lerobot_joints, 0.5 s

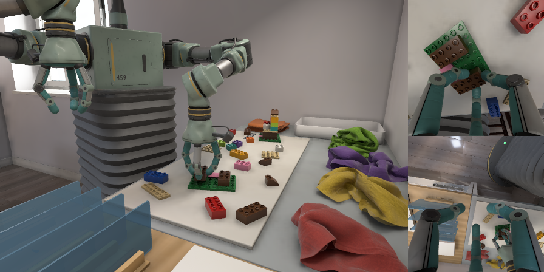R joints 91 63 -70 132 -124 133 112, 349 -288 239, 0 0 -100, 0 100 0, 47, tips 0 -31 146, 27 16 147, -27 16 147. L joints 90 6 -108 81 -113 88 -1, 502 -21 50, -2 2 -100, 64 -77 -3, 28, tips 0 20 145, 21 -11 145, -21 -11 146. Torso joints 358. Base. Camera 1009 -462 317, -72 65 -24, 67 74 0
{"right_j1.pos": 91.0, "right_j2.pos": 62.9, "right_j3.pos": -69.6, "right_j4.pos": 132.0, "right_j5.pos": -124.3, "right_j6.pos": 133.3, "right_j7.pos": 112.0, "right_grip.pos": 33, "right_thumb_x.pos": 0.0, "right_thumb_y.pos": -31.5, "right_thumb_z.pos": 146.5, "right_index_x.pos": 27.2, "right_index_y.pos": 15.8, "right_index_z.pos": 146.7, "right_middle_x.pos": -27.2, "right_middle_y.pos": 15.8, "right_middle_z.pos": 146.7, "left_j1.pos": 89.7, "left_j2.pos": 5.7, "left_j3.pos": -107.6, "left_j4.pos": 81.3, "left_j5.pos": -112.7, "left_j6.pos": 87.9, "left_j7.pos": -0.7, "left_grip.pos": 20, "left_thumb_x.pos": 0.0, "left_thumb_y.pos": 19.5, "left_thumb_z.pos": 144.6, "left_index_x.pos": 20.9, "left_index_y.pos": -10.8, "left_index_z.pos": 145.4, "left_middle_x.pos": -20.8, "left_middle_y.pos": -10.6, "left_middle_z.pos": 145.9, "t1.pos": 358.1, "forward.pos": 0.0, "left.pos": 0.0, "turn_left.pos": 0.0}

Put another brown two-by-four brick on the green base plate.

{"right_j1.pos": 91.0, "right_j2.pos": 62.9, "right_j3.pos": -69.6, "right_j4.pos": 132.0, "right_j5.pos": -124.3, "right_j6.pos": 133.3, "right_j7.pos": 112.0, "right_grip.pos": 33, "right_thumb_x.pos": 0.0, "right_thumb_y.pos": -31.5, "right_thumb_z.pos": 147.1, "right_index_x.pos": 26.9, "right_index_y.pos": 16.2, "right_index_z.pos": 146.8, "right_middle_x.pos": -26.9, "right_middle_y.pos": 16.2, "right_middle_z.pos": 146.8, "left_j1.pos": 89.5, "left_j2.pos": 5.6, "left_j3.pos": -108.0, "left_j4.pos": 80.6, "left_j5.pos": -112.4, "left_j6.pos": 88.1, "left_j7.pos": -1.4, "left_grip.pos": 9, "left_thumb_x.pos": 0.0, "left_thumb_y.pos": 9.7, "left_thumb_z.pos": 140.2, "left_index_x.pos": 0.2, "left_index_y.pos": -3.1, "left_index_z.pos": 135.4, "left_middle_x.pos": 0.3, "left_middle_y.pos": -3.2, "left_middle_z.pos": 136.4, "t1.pos": 358.1, "forward.pos": 0.3, "left.pos": -0.1, "turn_left.pos": 0.0}
